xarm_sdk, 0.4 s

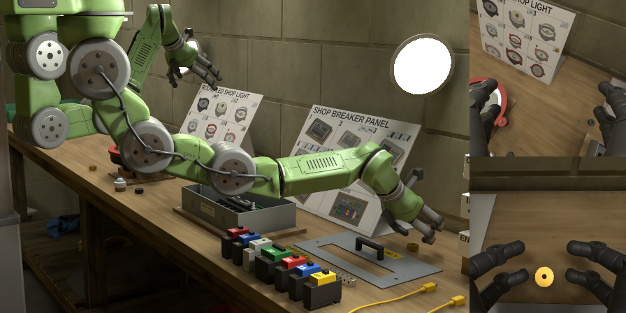R 776 -367 43, 68 2 -73, 3 -100 0, 45, tips 18 -33 134, 18 29 131, -18 28 131, -18 -31 132. L 591 364 335, 62 32 -72, 47 -88 0, 123, tips 18 70 147, 18 -70 147, -18 -70 147, -18 70 147. Base. Camera -335 -1344 544, 51 83 -22, 85 -53 0
right.set_servo_cartesian([775.7, -367.0, 42.8, -180.0, -43.0, 1.6])
right.set_gripper_position(304)
right.move_thumb(18.4, -32.5, 134.1)
right.move_index(18.4, 28.6, 130.6)
right.move_middle(-18.4, 28.1, 130.8)
right.move_ring(-18.4, -31.2, 131.7)
left.set_servo_cartesian([591.5, 363.9, 334.7, 179.8, -44.1, 28.1])
left.set_gripper_position(832)
left.move_thumb(18.4, 69.8, 146.7)
left.move_index(18.4, -69.6, 146.6)
left.move_middle(-18.4, -70.1, 146.5)
left.move_ring(-18.4, 70.3, 146.7)
base.move(0.0, 0.0, 0.0)

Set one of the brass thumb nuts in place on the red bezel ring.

right.set_servo_cartesian([782.8, -345.5, 45.6, -179.9, -43.0, 1.6])
right.set_gripper_position(298)
right.move_thumb(18.4, -32.2, 133.8)
right.move_index(18.4, 26.0, 130.2)
right.move_middle(-18.4, 25.5, 130.3)
right.move_ring(-18.4, -28.7, 130.8)
left.set_servo_cartesian([591.8, 363.6, 334.6, 179.8, -44.0, 28.1])
left.set_gripper_position(833)
left.move_thumb(18.4, 69.9, 146.6)
left.move_index(18.4, -69.9, 146.5)
left.move_middle(-18.4, -71.1, 146.5)
left.move_ring(-18.4, 70.8, 147.0)
base.move(0.0, 0.1, 0.0)
